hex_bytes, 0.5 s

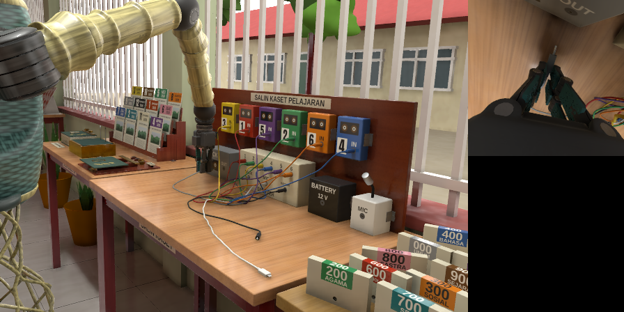R -109 361 1657, 0 100 1, 63 1 -77, 10. Base. Camera 425, 1 18 98, 100 -3 0

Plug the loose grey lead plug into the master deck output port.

92F8178217FF7F98AFFFF800800800
